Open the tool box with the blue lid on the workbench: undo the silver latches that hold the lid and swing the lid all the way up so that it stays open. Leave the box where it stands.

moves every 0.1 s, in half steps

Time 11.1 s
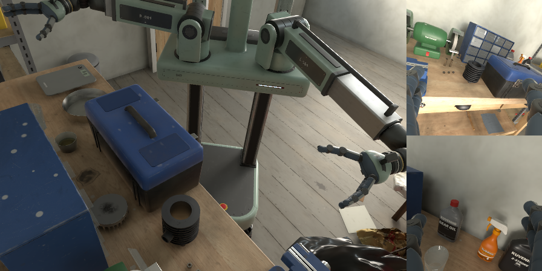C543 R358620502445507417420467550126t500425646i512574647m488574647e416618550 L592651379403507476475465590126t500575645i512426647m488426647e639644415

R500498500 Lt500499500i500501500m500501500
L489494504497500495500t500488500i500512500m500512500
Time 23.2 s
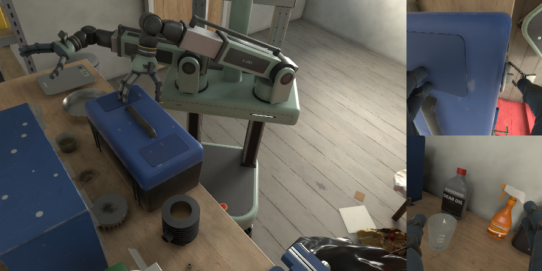C543 R358657503445507417420467550126t500425646i512574647m488574647e416655550 L455664468485593468577532555119t500569645i512430645m488435646e486618494

L506512501502500498500t500502501i500501503m500495501
L506510501t500501501i500502503m500496501
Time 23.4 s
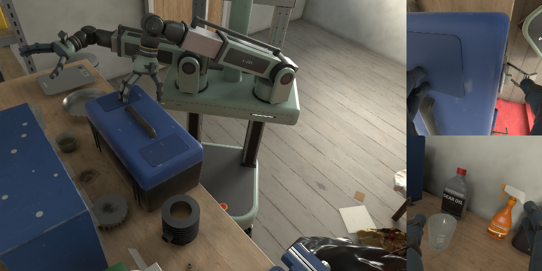C543 R358657503445507417420467550126t500425646i512574647m488574647e416655550 L456665468484593468577532555126t500572644i512428645m488432646e487618495

L506510501500500498500t500501501i500501503m500495500
L506510501498500502500t500503501i500502503m500496500
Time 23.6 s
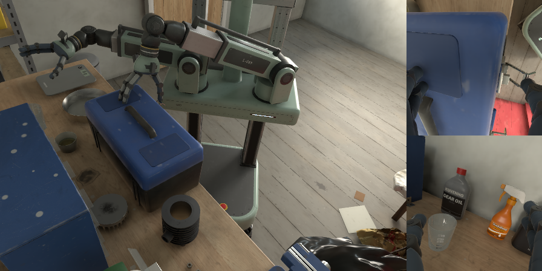C543 R358657503445507417420467550126t500425646i512574647m488574647e416655550 L457665469483593468577533555126t500573645i512425645m488428646e488619495

L508510503495500505500t500503500i500502503m500495500
L513512506490500513500t500502500
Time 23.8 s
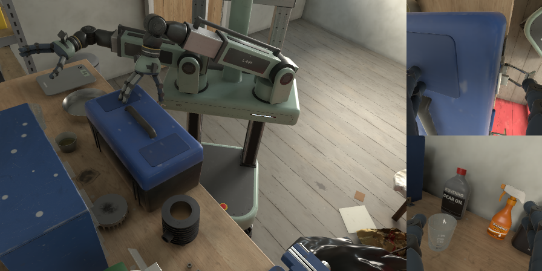C543 R358657503445507417420467550126t500425646i512574647m488574647e416655550 L457666469482592466576535554126t500576645i512423645m488425646e490620496

L517514509485500520500i500505503m500500501
L522514514482500525500i500507503m500503500
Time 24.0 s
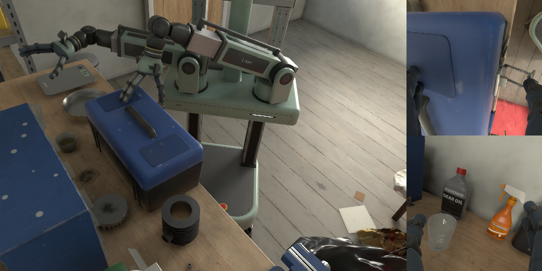C543 R358657502445507417420467550126t500425646i512574647m488574647e416655550 L458667469478590463575540553126t500576645i512421645m488423646e493622499

L524516514479500529500t500499500i500509503m500503500
L524516514479500529500i500509503
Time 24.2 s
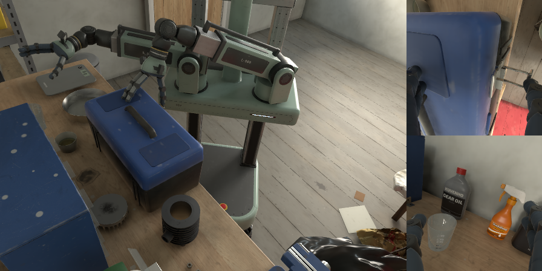C543 R358657502445507417420467550126t500425646i512574647m488574647e416655550 L459668471471586458571549551126t500576645i512424647m488426647e499625503

L520514511480500525500
L520506513487500518500
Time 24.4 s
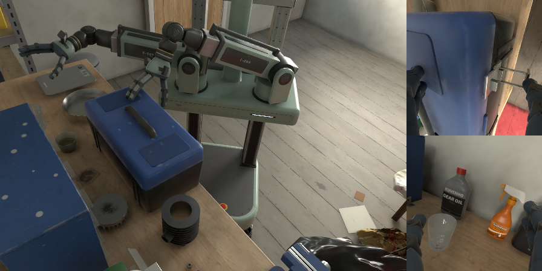C543 R358657502445507417420467550126t500425646i512574647m488574647e416655550 L461669472465581453567557547126t500575645i512426647m488426646e504629506

L520498511494500509500t500494500i500502500m500506500
L519490507504506503500t500487500i500500499m500512500
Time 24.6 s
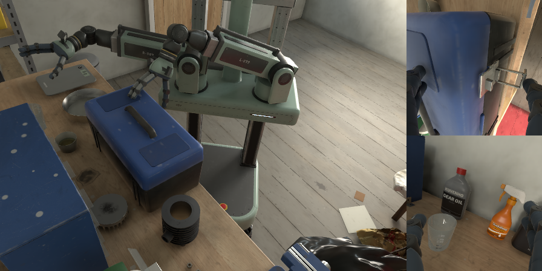C543 R358657503445507417420467550126t500425646i512574647m488574647e416655550 L462669473462578451565561546126t500574645i512428648m488428647e507631508

L516484499512514500500t500487500i500498499m500512500
L518478489521522497500t500490500m500511500
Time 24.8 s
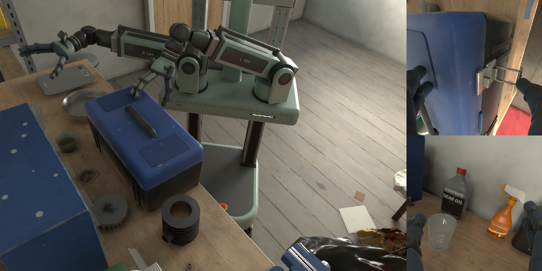C543 R358657503445507417420467550126t500425646i512574647m488574647e416655550 L463668473461579453566560545115t500564645i512428647m488437647e509630508

L519476481527530498500t500493500m500511500
L523474473532534501500t500495500m500510500
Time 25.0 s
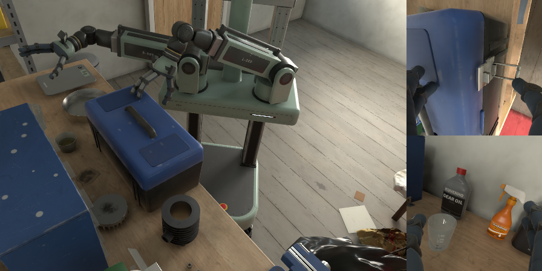C543 R358657503445507417420467550126t500425646i512574647m488574647e416655550 L464667472458582461570556544108t500560646i512426647m488443647e511627503

L528476466534534506500t500495500m500504500
L533480457535534510500t500495500m500503500
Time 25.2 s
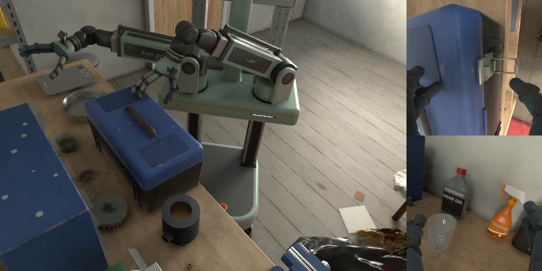C543 R358657502445507417420467550126t500425646i512574647m488574647e416655550 L466665471455585473573553543103t500557646i512426647m488448647e514625496

L537484449534532514500t500495500m500502500
L540490444533530520500t500501501i500506502m500505500
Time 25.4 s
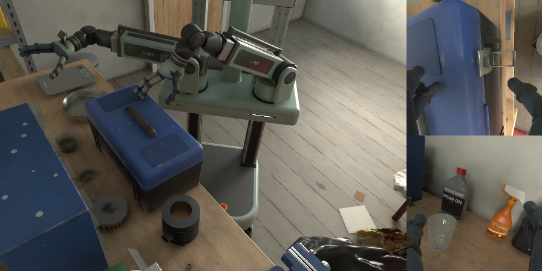C543 R358657502445507417420467550126t500425646i512574647m488574647e416655550 L469664467450585485575551541099t500554646i512426647m488449647e518624488

L540494442532528526500t500486501i500518504m500517499
L540500442529526531500t500502500i500510500m500500499
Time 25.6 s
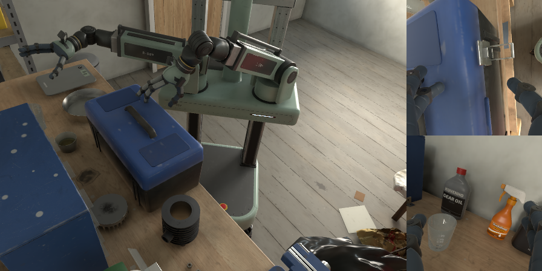C543 R358657502445507417420467550126t500425646i512574647m488574647e416655550 L472663463444583496575552540092t500552646i512432649m488454647e523624479

L540504442527524535500t500503499i500507498m500496500
L537508445524522538500t500506499i500504497
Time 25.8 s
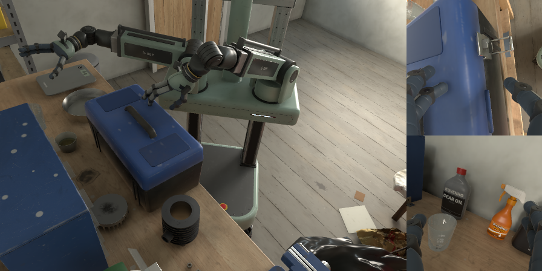C543 R358657502445507417420467550126t500425646i512574647m488574647e416655550 L474664459437578506573556539088t500552646i512439648m488454646e528627472

L535510449519520542500i500507498
L530512454515518545500t500498500i500506500m500499500
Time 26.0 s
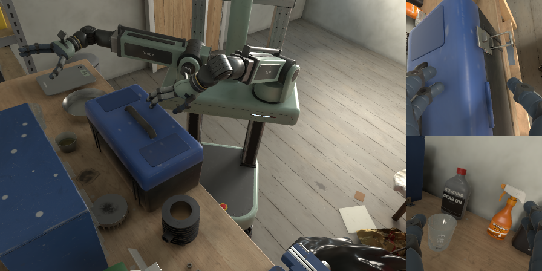C543 R358657502445507417420467550126t500425646i512574647m488574647e416655550 L477664456430570514569561538090t500554646i512443647m488450647e534631465

L527514460513516547500t500483500i500510501m500512500
L522516467511514546500t500498500i500505500m500499500
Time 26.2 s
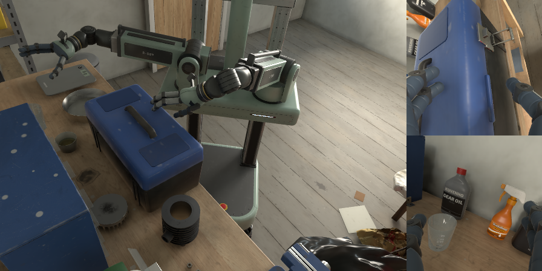C543 R358657502445507417420467550126t500425646i512574647m488574647e416655550 L479665453423560520563568537083t500550646i512447647m488452647e539637460

L519516473507512546500t500492500i500508500m500506500
L513514480503510541500t500507500i500500499m500494500
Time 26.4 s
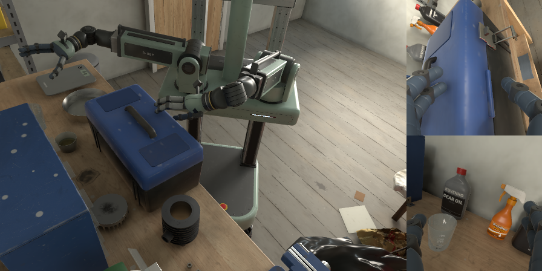C543 R358657502445507417420467550126t500425646i512574647m488574647e416655550 L480666451417550524556575536077t500546646i512451647m488454647e543642457

L510510486502508535500
L506506491500504524500
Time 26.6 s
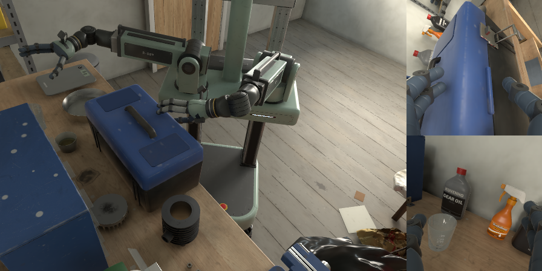C543 R358657502445507417420467550126t500425646i512574647m488574647e416655550 L481667450413541527548580535080t500549646i512451647m488452647e545647455

Lt500502499
hold
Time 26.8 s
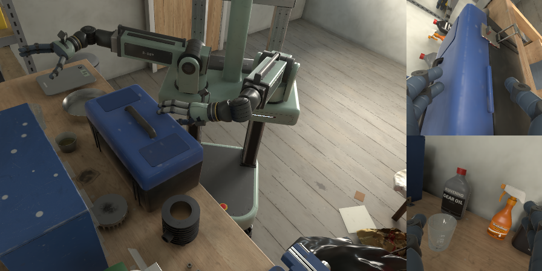C543 R358657502445507417420467550126t500425646i512574647m488574647e416655550 L481667449411536527544583535084t500551646i512450646m488450647e546650454

hold
hold
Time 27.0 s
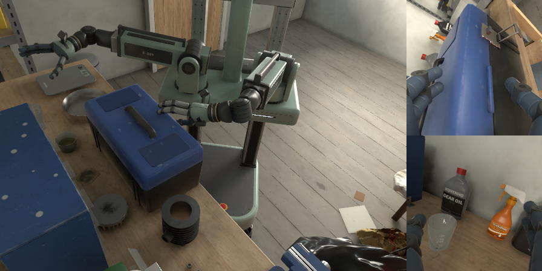C543 R358657502445507417420467550126t500425646i512574647m488574647e416655550 L481668449411536527544583534084t500551645i512450646m488450647e546650455

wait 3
L500500500
L500500502
hold
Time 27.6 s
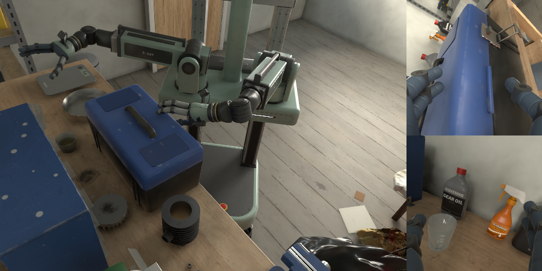C543 R358657502445507417420467550126t500425646i512574647m488574647e416655550 L481668449411536527544583534084t500551645i512450646m488450647e546650455

hold
hold
hold
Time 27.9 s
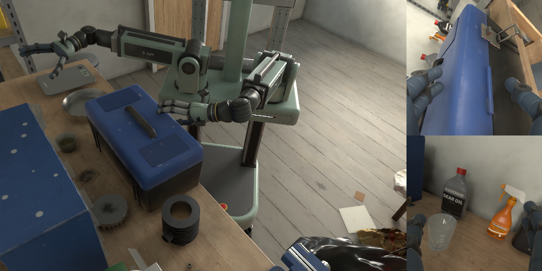C543 R358657502445507417420467550126t500425646i512574647m488574647e416655550 L481668450411536527544583534084t500551645i512450646m488450647e546650455

L493500491t500499500i500501500m500501500
L485502483502502500500t500498500m500500499
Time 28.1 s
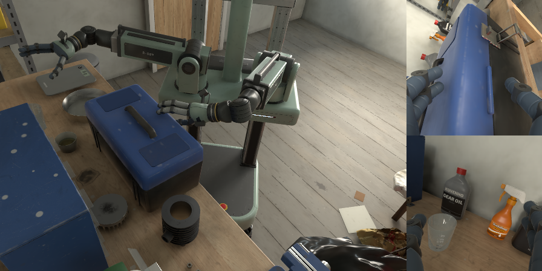C543 R358657502445507417420467550126t500425646i512574647m488574647e416655550 L480668449411536527544583534083t500551645i512450646m488450647e546650455

L479502480i500502500m500501500
L481500481t500499500
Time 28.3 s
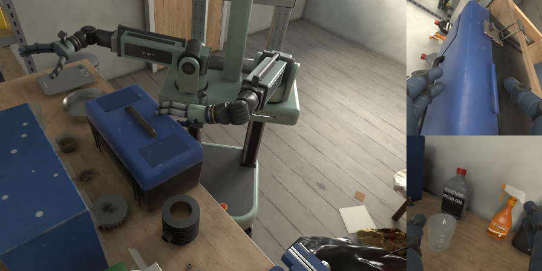C543 R358657502445507417420467550126t500425646i512574647m488574647e416655550 L479668447411536528544583535082t500549645i512451646m488451646e545650453

L486492488t500494500i500505500m500504500
L493484493t500498500i500502500m500503500
